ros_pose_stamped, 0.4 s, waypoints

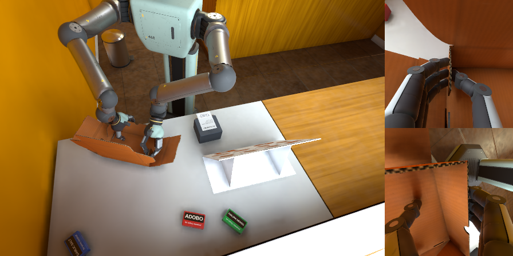R 507 -62 822, -36 -1 -93, -93 -4 36, 70, tips 0 -61 145, 23 27 146, 0 27 146, -23 27 146. L 615 120 839, 75 6 -66, 7 -100 -1, 0, tips 0 9 144, 23 -7 146, 0 -6 146, -23 -5 146. Base. Camera 987 419 1713, -55 -15 -82, -32 95 4
right_pose: {position: {x: 0.5072, y: -0.0617, z: 0.8218}, orientation: {x: 0.708, y: -0.682, z: -0.127, w: 0.132}}
right_gripper: {position: 0.0697}
right_thumb: {thumb_x: 0.0000, thumb_y: -0.0607, thumb_z: 0.1452}
right_index: {index_x: 0.0230, index_y: 0.0268, index_z: 0.1460}
right_middle: {middle_x: 0.0000, middle_y: 0.0267, middle_z: 0.1463}
right_ring: {ring_x: -0.0230, ring_y: 0.0270, ring_z: 0.1460}
left_pose: {position: {x: 0.6153, y: 0.1204, z: 0.8391}, orientation: {x: -0.911, y: -0.030, z: -0.411, w: 0.018}}
left_gripper: {position: 0.0000}
left_thumb: {thumb_x: 0.0000, thumb_y: 0.0089, thumb_z: 0.1439}
left_index: {index_x: 0.0230, index_y: -0.0065, index_z: 0.1459}
left_middle: {middle_x: 0.0000, middle_y: -0.0056, middle_z: 0.1461}
left_ring: {ring_x: -0.0230, ring_y: -0.0047, ring_z: 0.1464}
base: {forward: 0.0000, left: 0.0000, turn_left: 0.000}

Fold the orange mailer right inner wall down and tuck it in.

right_pose: {position: {x: 0.5039, y: -0.0609, z: 0.8171}, orientation: {x: 0.710, y: -0.676, z: -0.137, w: 0.140}}
right_gripper: {position: 0.0502}
right_thumb: {thumb_x: 0.0000, thumb_y: -0.0609, thumb_z: 0.1450}
right_index: {index_x: 0.0230, index_y: 0.0076, index_z: 0.1435}
right_middle: {middle_x: 0.0000, middle_y: 0.0061, middle_z: 0.1429}
right_ring: {ring_x: -0.0230, ring_y: 0.0083, ring_z: 0.1436}
left_pose: {position: {x: 0.6155, y: 0.1197, z: 0.8384}, orientation: {x: -0.911, y: -0.028, z: -0.411, w: 0.016}}
left_thumb: {thumb_x: 0.0000, thumb_y: -0.0181, thumb_z: 0.1269}
left_index: {index_x: 0.0230, index_y: 0.0084, index_z: 0.1390}
left_middle: {middle_x: 0.0000, middle_y: 0.0105, middle_z: 0.1387}
left_ring: {ring_x: -0.0230, ring_y: 0.0125, ring_z: 0.1379}
